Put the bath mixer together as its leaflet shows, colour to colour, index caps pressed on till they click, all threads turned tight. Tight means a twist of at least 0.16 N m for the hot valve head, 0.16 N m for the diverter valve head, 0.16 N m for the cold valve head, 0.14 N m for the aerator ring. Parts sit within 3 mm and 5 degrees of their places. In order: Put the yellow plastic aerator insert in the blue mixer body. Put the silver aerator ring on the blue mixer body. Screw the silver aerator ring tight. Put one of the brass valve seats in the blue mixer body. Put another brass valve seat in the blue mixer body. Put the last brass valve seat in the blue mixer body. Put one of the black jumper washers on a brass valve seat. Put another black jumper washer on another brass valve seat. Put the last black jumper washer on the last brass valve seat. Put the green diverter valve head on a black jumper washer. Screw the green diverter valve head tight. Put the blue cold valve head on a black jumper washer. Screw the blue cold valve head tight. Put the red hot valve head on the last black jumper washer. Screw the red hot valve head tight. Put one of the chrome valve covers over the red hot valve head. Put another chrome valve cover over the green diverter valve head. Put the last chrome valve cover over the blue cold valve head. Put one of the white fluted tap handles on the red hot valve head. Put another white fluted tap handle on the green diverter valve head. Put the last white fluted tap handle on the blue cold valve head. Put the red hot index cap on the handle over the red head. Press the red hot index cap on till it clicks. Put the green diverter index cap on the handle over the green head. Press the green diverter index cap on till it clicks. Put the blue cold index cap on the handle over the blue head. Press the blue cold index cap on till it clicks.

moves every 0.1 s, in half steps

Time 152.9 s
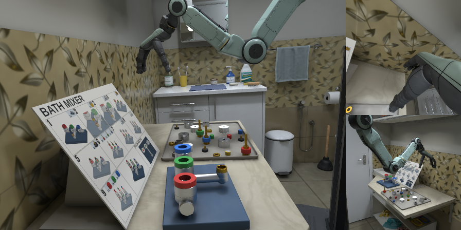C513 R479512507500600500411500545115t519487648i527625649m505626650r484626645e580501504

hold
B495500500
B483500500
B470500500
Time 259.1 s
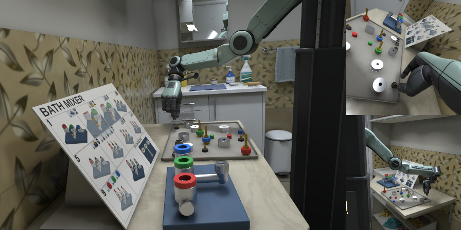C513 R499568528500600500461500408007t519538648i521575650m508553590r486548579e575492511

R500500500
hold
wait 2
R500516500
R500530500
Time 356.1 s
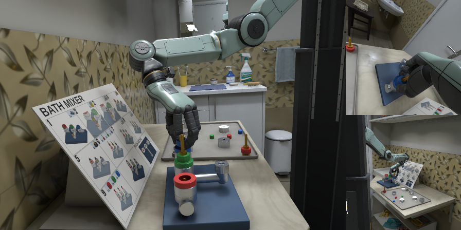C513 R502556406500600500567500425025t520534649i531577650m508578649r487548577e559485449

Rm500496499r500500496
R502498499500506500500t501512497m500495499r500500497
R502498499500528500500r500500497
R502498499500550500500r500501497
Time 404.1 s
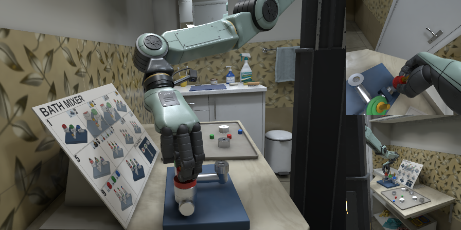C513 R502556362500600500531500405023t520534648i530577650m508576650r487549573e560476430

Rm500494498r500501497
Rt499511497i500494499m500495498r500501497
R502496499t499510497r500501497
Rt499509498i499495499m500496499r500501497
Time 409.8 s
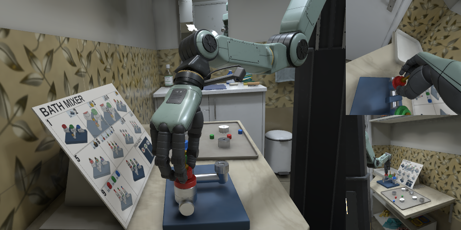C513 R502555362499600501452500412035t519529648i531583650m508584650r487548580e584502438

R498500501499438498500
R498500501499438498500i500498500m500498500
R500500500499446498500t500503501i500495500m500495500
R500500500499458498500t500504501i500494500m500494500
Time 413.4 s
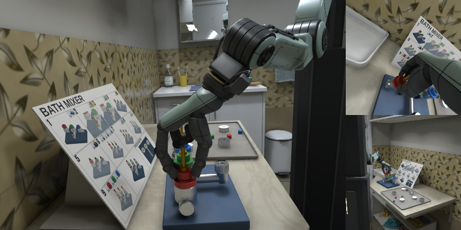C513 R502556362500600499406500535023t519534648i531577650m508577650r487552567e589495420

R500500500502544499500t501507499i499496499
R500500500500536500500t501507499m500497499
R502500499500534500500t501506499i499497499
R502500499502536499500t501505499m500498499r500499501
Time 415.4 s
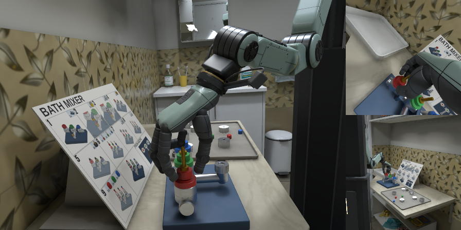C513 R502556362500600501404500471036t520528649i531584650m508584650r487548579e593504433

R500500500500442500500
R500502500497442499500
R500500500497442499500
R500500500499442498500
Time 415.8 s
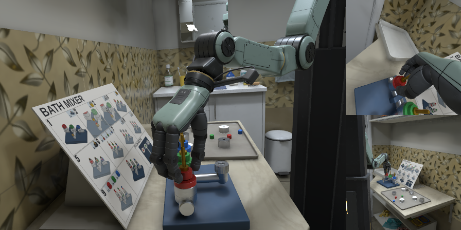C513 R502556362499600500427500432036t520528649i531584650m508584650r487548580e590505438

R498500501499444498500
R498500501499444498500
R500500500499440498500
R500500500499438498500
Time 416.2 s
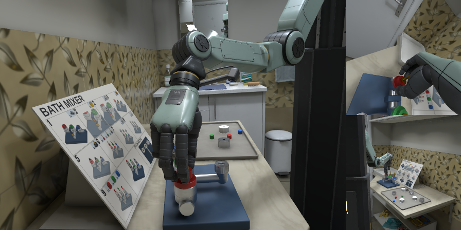C513 R502556362499600500464500407036t520528649i531584650m508584650r487548580e582500438

R500500500499438498500t500502500i500498500m500499500
R498500501499448498500t500505500i500495500m500495500
R500498500499460498500t500506500i500494500m500495500
R501498502502466499500t500505500i500495500m500495500
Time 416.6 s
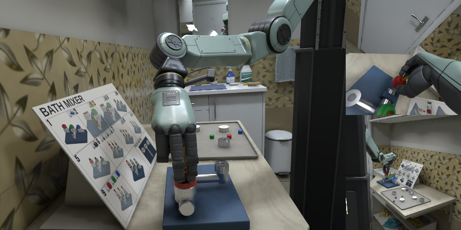C513 R502556362500600500499500400030t520532649i531580650m508581650r487548580e571490435

R500500500502466499500t500503499i500498499m500499499r500500499
R499500498500466500500t500508498i499497499m500497499r500500497
R497500499500468500500t500514496i499495498m499495498r500500496
R500498500500480500500t500514496i499494498r500500496
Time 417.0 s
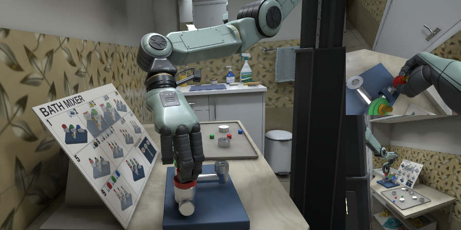C513 R502556363500600500528500404024t521534648i531578650m508578649r487548577e561478431

R502498499500492500500t500515496i499493498m500494498r500500497
Rr500500497
Rt499514497r500500497
R499498498500502500500t499511497i499495499m500495498r500501497
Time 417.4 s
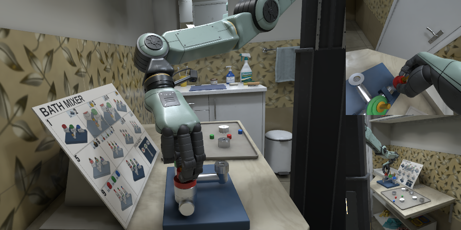C513 R502556363500600500532500405023t521535648i531577649m508578649r487548573e560476430

R499498498500512500500m500496498r500501497
R500498500500526500500t499512497i499494499r500501497
R500498500500532500500t499514496m500495498r500501497
R501498497500534500500
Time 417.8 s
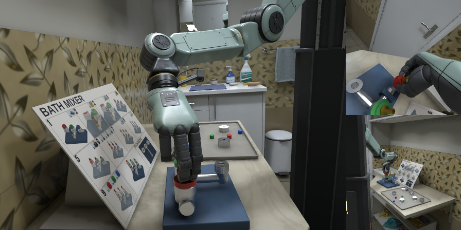C513 R502556363500600500516500401024t519535648i531577650m508578649r487550569e566485433

R499498498500534500500t500513496r500502499
R499498498498536501500t501512497
R499498498498546501500
R500498500501556502500i499495499
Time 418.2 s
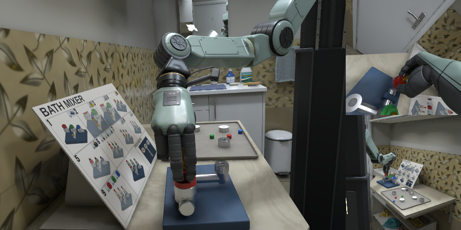C513 R502556362501600500486500401024t519534648i531576650m508578649r487552568e575495437

R500498500501562502500
R500498500500562500500t501511497
R500498500500560500500
R500500500501560502500i499496499m500495499
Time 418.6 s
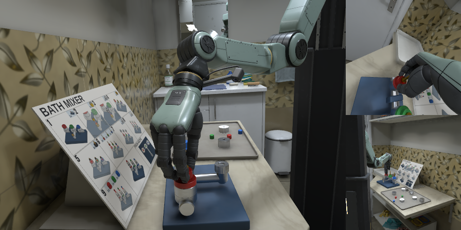C513 R502556362501600500443500418024t519534648i531577650m508578649r487552568e586503438

R500500500501558502500t501510498
R500498500501558502500m500496499
R500500500500558500500
R500500500500560500500t501509498
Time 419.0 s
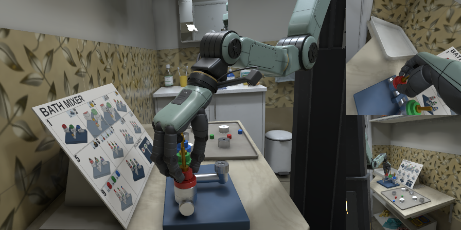C513 R502556362500600500416500446024t519534649i530577650m508578650r487552568e592505436

R500500500502560499500t501508498i500497499m499497499
R500500500502560499500t501507498
R500500500501560502500
R500500500501562502500m500497499
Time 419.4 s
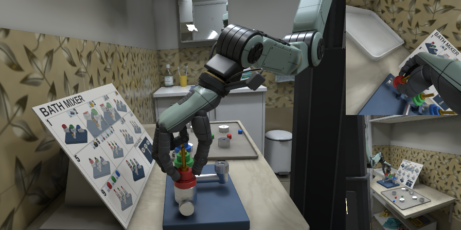C513 R502556362500600500400500495024t520534648i531577650m508578650r487552568e593503429

R500500500502566499500t500509498i499496499m500496499
R500500500502568499500t500512497i499495498m500495498
R501498502502560499500
R501498502500546500500
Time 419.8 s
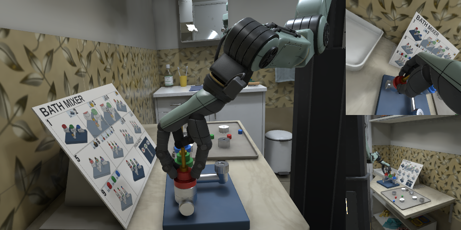C513 R502556362500600500410500543024t520535648i531577649m508578650r487552568e588493418

R501498502500536500500t501513497i499494499m500495498
R501498502500534500500t501514497m500494498
R500498500500534500500
R500498500501532497500t500510498i499495499m500496499
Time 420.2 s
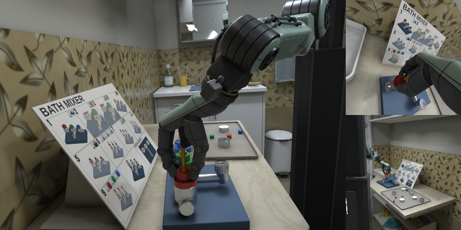C513 R502556362499600500425499566023t520535649i531577650m508578650r487552568e583483410

R501498502501522497500t500503499i500498499m500498499
R501498502500508500500t500499500i500500499m500500499
R501498502500488500500i500501500m500501500
R501498502500472500500t500500499i500501500m500501500
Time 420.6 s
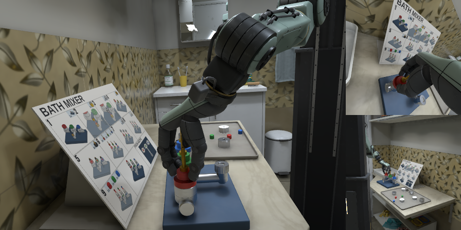C513 R502556362500600500429500570026t520533649i531578650m508579649r487552568e581479408

R501500502500468500500t500499499i500501500m500501500
R500500500500468500500t500497500i500503500m500503500
R499500498500466500500t500496500i500505500m500503500
R500500500500464500500m500503500r500499502
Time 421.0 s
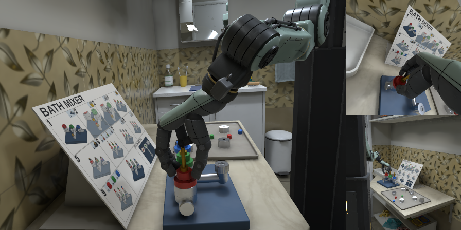C513 R502556362500600501414500550032t520531648i531582650m508582650r487552568e586490415

R501500502498452501500t500498500i499502500r500498506
R501500502498438501500r500499506
R501500502498432501500r500499507
R500500500500434500500r500499506
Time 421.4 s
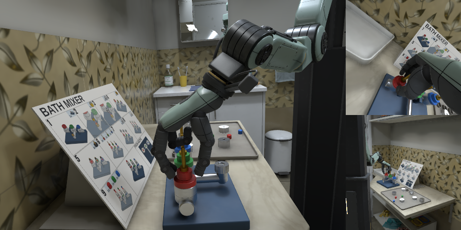C513 R502556362500600501401500515036t520529648i531584650m508583649r487550574e592501426

R500502500500438500500
R500502500498440501500r500499502
R500500500497440499500
R500498500497442499500
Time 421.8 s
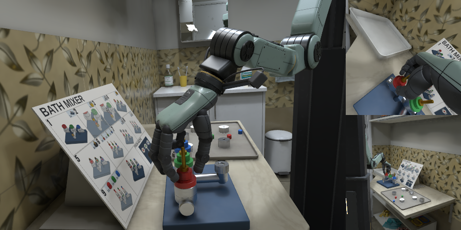C513 R502556362500600501408500462036t520529648i530584650m508583649r487549579e593505435

R498500501499442498500
R498502501499442498500
R498500501497444499500
R500502500499444498500
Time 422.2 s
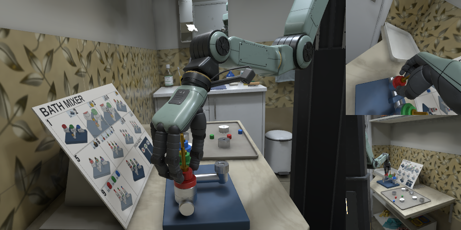C513 R502556362500600500433500426036t520529648i530584650m508583649r487548579e589504438

R500500500499442498500
R500498500500442500500
R500500500499440498500
R500500500499438498500t500499500
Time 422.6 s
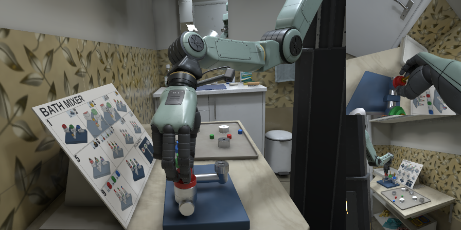C513 R502556362499600500472500404036t520529648i530584650m508583649r487548579e579498437

R498500501499444498500t500503500i500497500m500497500
R500500500499456498500t500504500i500496500m500496500
R500498500500464500500i500496500m500496500
R500498500500468500500t500503500i500496500m500496500
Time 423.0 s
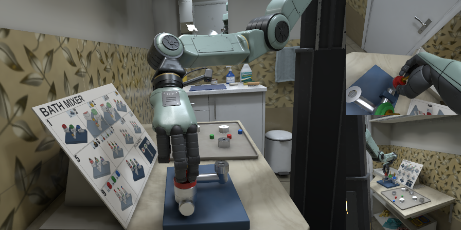C513 R502556362499600500509500400029t520532648i530580650m508580650r487548579e569488434

R500500500500468500500t500503500i500497500
R498500501502468499500i500499500m500499500
R500500500502476499500t500508498i500497499m500497499r500500497
Rt501513496i499495498m500495497r500500496
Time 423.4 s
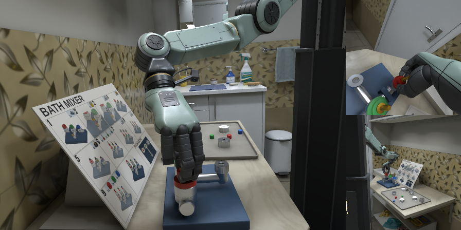C513 R502556362500600500531500405025t520534648i531578650m508578650r487548579e560477430

R502498499500498500500i499494498
Rt501513497i499493498m500493498r500500497
Rr500500497
R500498500499508498500r500500497
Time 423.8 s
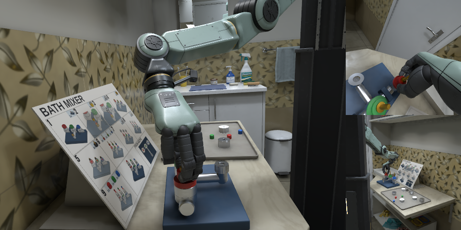C513 R502556362500600500532500405023t520534648i531577649m508577649r487549574e560476430

R500498500500522500500r500501497
R500498500500532500500r500501497
R502498499500534500500
R502498499498534501500r500501497
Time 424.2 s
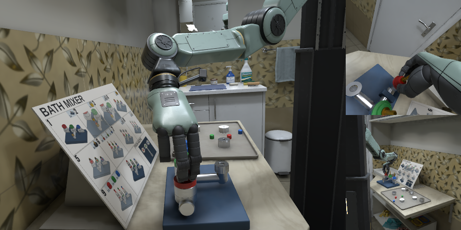C513 R502556362500600500514500401023t520534648i531577649m508577649r487549570e567487434

R502498499498534501500
R502498499500540500500
R500498500500552500500i499494499r499502499
R500498500501560502500
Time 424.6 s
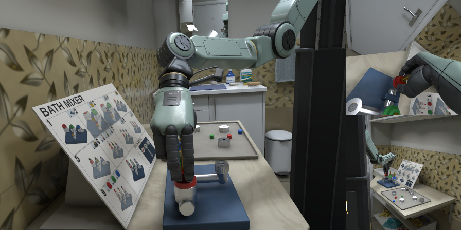C513 R502556362501600500484500401023t519534648i531577649m508577649r487550568e577497437

R502498499501562502500
R502498499500560500500
R500498500500560500500t502512497i499495498
R500498500501560502500t502511498m500494498
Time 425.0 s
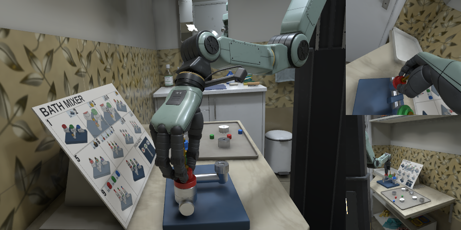C513 R502556362501600500436500423023t520534648i531577650m508577650r486552567e587504438

R502498499501558502500t501510498m500495498
R502498499501558502500t501511497i499495499
R500500500503560501500
R500498500503560501500t502510498
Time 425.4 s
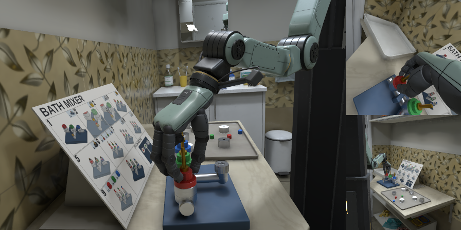C513 R502556362500600499412500453023t519535648i531577650m508578650r486552567e593505435

R500498500501560502500
R500500500500560500500
R500498500502562499500
R500498500502566499500t501508498i499496499
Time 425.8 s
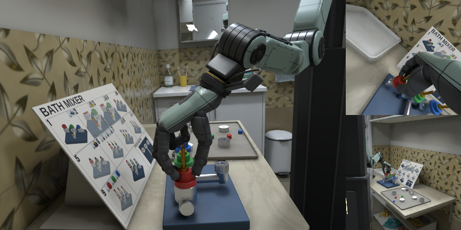C513 R502556362500600499400500505024t520535649i531577650m508577650r486552567e592501428

R501500497502566499500m499495498
R502498499502562499500
R500498500501550502500t501507498m500496499
R500498500500538500500
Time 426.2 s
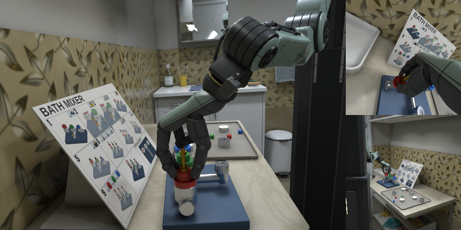C513 R502556362499600500412500548024t520534649i530577650m508577650r486552567e587491416

R500498500502534499500t501509498i500496499
R500500500502534499500t501510498i500495499m500495498
R500498500500534500500t501509498
R500498500500526500500t500504499i499498499m500498499
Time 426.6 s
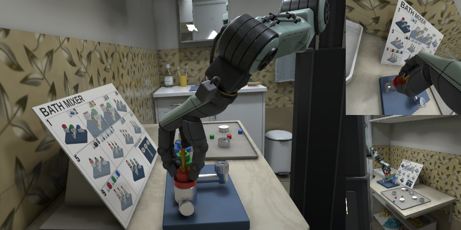C513 R502556362499600500428500570024t520534648i531577650m508577650r486552567e581480408

Rt500499500i499500500m500501500
R500498500499494498500i500501500
R500498500499478498500t500499500i500501500m500501500
R501500502500468500500i500501500m500501500
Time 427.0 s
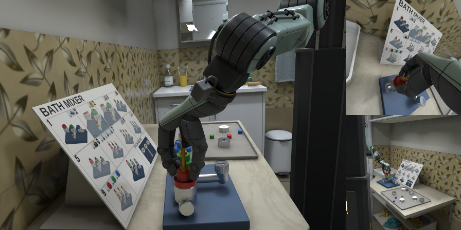C513 R502556362500600500426500568027t520533649i531579650m508579650r486552567e582481409

R501500502500466500500t500498500i500502500m500502500
R500500500500466500500t500496500i500504500m500504500
R500500500500466500500
R501502502500456500500r500498505
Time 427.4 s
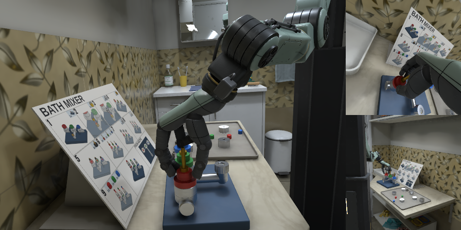C513 R502556362500600500411500546034t520529649i531582650m508583650r486552567e587491417

R503502501498442501500i500501500m500501500r501497508
R503500501498434501500r501497508
R500498500498434501500r500499506
R498500501498436501500r500499504
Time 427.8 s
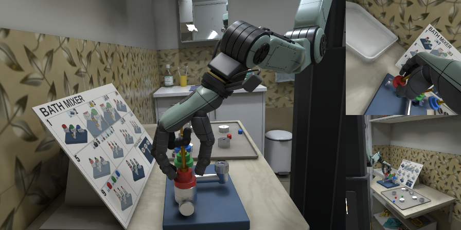C513 R502556362500600500400500500035t520529648i531583650m508583650r487549577e592502428

R498502501500438500500r500500503
R500500500500440500500
R500500500498442501500
R498500501497444499500
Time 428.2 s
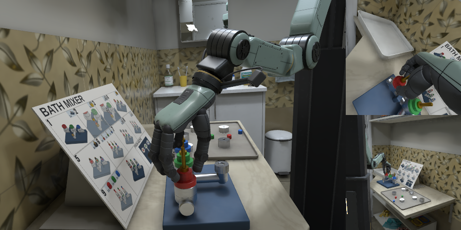C513 R502556362499600501411500455035t520529648i531583650m508583650r487549579e593505435

R498500501499444498500
R500500500499442498500
R500502500499442498500
R500502500499444498500
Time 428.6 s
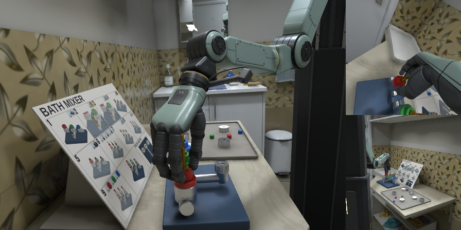C513 R502556362499600501439500421035t520529648i531583650m508583650r487549579e587504438

R498500501499442498500
R500500500499438498500
R500498500499438498500
R498498501499442498500t500502500i500497500m500497500
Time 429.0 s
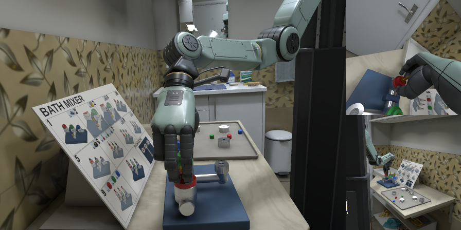C513 R502556362499600500481500402035t520529648i531583650m508583650r487549579e577496437

R498498501499454498500t500505500i500495500m500495500
R500500500499464498500i500495500m500495500
R502500499500466500500t500504500i500496500m500496500
R500500500500466500500t500501500i500499500m500499500
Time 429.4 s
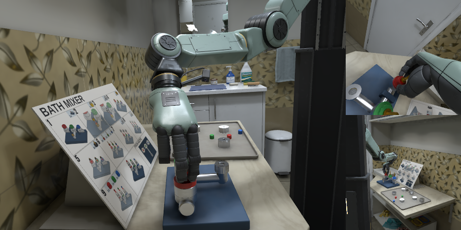C513 R502556362499600500513500401027t520532649i531578650m508578650r487549579e567487434

R498500501502468499500t500507498i499497499m500497498r500500498
R500498500502472499500t501513496i499495498m500495497r500500496
Rt501513497i499493498m500494498
Rt500513497i499492498m500494498r500500497
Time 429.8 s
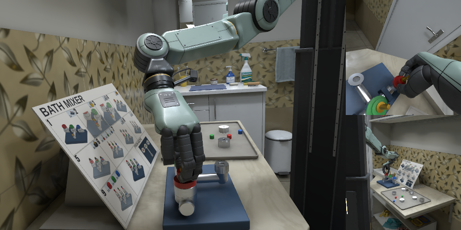C513 R502556362500600500531501405023t520535648i530577650m508577649r487549576e560476430

Rr500500497
Rt500513497m500494498r500500497
R500498500500504500500r500501497
R500498500500518500500r500501497
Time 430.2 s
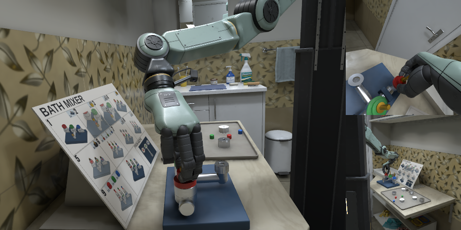C513 R502556362500600501530501405023t520534648i530577650m508577649r487549572e561477430

R500498500500530500500
R502498499498532501500t501512497i499494498r500501497
R502498499498532501500t501511497m499495498
R500498500500534500500t501510498i500495499r500501498
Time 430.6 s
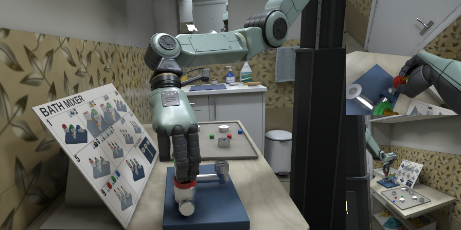C513 R502556362500600500507500400023t519534648i530577650m508577649r487550569e569489434

R500498500500538500500r500501499
R500498500500550500500
R500498500500558500500i499496499m500496499
R502498499501562502500t502509498
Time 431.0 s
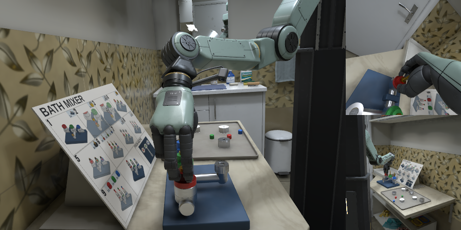C513 R502556362501600500476501403023t519534649i531577650m508577649r487551568e579498437

R502500499501562502500t502508498
R502500499498558501500t502507498i499497499m500497499
R502498499500558500500t501506498
R502500499501560502500
